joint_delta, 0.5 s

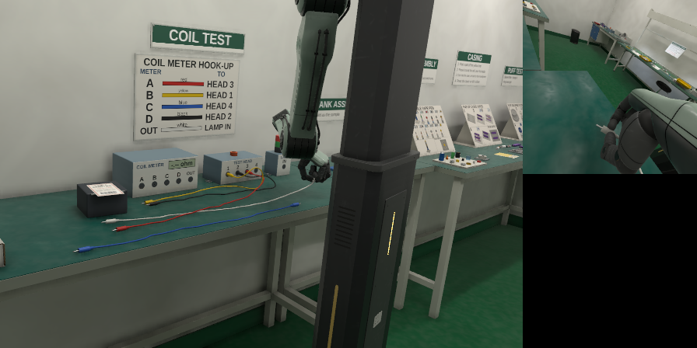R joints 48 12 86 -38 -101 106, 295 -442 49, 6 -14 -99, -92 -38 0, 0, tips 22 43 127, 25 66 130, 8 54 76, -13 51 68. Torso joints 781. Base. Camera -566 1073 510, 57 -78 -25, -79 -60 8

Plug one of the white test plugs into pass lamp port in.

R510532465519643329500t503515493i503485491m500500500r500499500 B500500500
